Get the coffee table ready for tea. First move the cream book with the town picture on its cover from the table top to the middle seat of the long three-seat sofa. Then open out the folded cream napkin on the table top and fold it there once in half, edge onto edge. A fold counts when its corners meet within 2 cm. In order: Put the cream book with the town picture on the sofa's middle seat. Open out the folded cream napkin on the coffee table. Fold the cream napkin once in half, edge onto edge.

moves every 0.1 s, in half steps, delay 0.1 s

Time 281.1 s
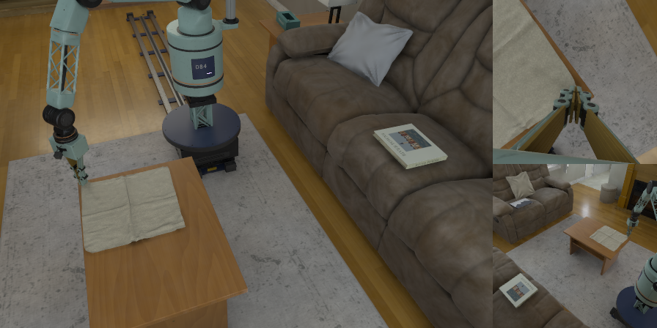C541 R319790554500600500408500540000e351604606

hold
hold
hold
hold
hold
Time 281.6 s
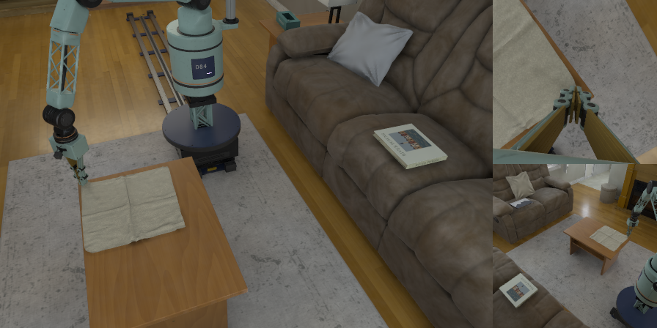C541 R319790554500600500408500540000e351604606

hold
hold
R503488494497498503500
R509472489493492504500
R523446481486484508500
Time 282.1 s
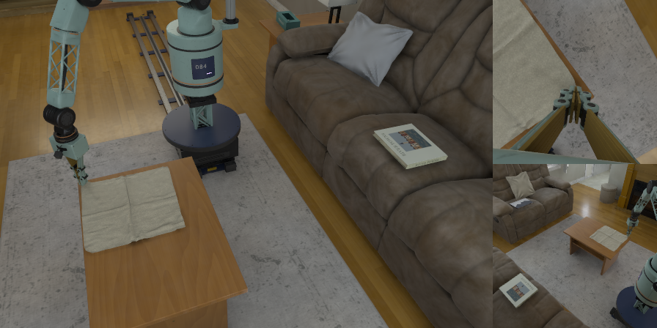C541 R320788553499600498408499539000e351603606

R536430477481478512500
R553422481480472513500
R563432488482472513500
R562450497485476511500
R552466501490480509500
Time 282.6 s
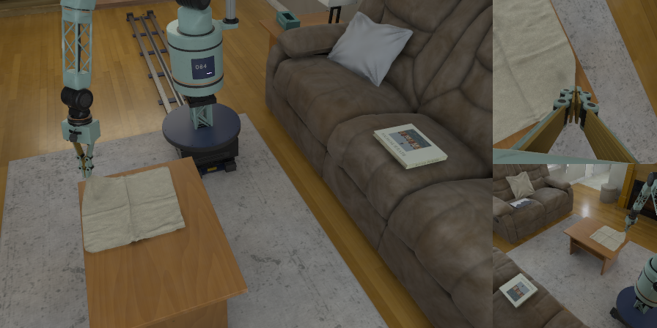C541 R332772549490598481402493519000e362584609

R544476503493482507500
R549476503494484505500
R565474508493480510500
R584474515491472514500
R594478522491468517500
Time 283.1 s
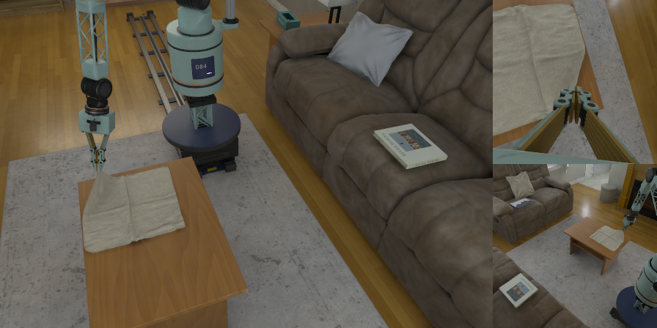C541 R346765551486595471401486502000e371573610

R595484527491468517500
R598496532492466518500
R598504535495466518500
R595512538495466518500
R590518539495466518500
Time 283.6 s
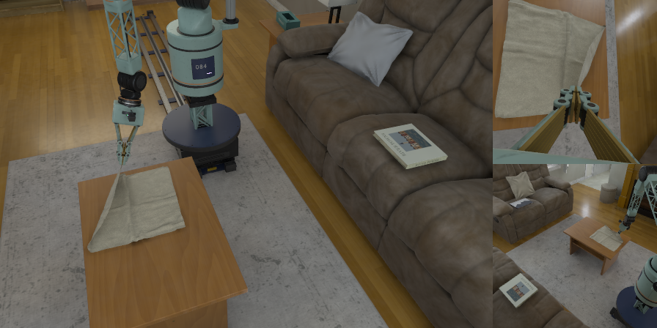C541 R371762558480589459408468475000e389569605

R585526542498468518500
R582532544498468518500
R576540547499468520500
R571548551499466520500
R563554551501468521500
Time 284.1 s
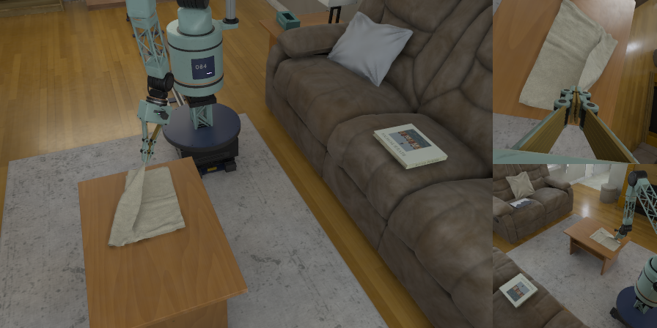C541 R392769570478584451426452452000e406580595

R556560552501468521500
R549566553499468523500
R537570555500470524500
R529568555500472524500
R519562553501476521500
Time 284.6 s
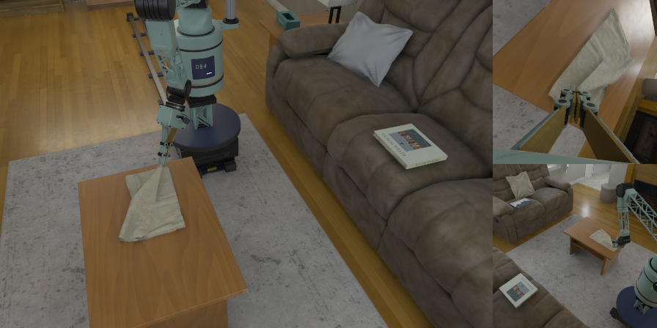C541 R404785583476580445454440435000e420607583

R510550543499482517500
R504536531500488511500
R502520517500494506500
R500508506500498503500
hold
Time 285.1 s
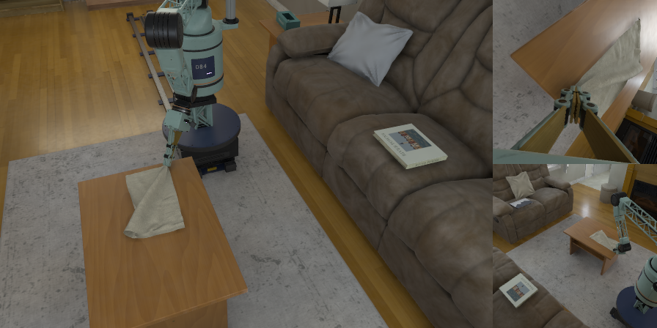C541 R406795592474577441469436430000e426630578

R500500500
R500498500500500500524
R500496500
R500492500
R500490500
